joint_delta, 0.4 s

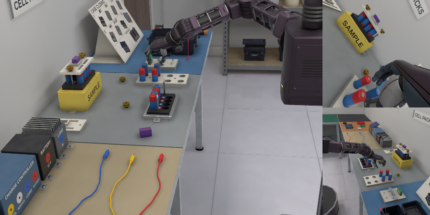R joints 105 65 -122 88 48 -35 48, 603 -398 890, 23 -23 -94, 97 3 24, 35, tips 13 16 104, 20 63 106, 5 63 105, -8 33 55, -18 32 50. Torso joints 579. Base. Camera 242 1275 1562, 18 -87 -46, -98 -18 -5

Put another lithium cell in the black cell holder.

R425492507346597633371501t500500500i500501500m500500500r500500500l501500499 T499 B500500500
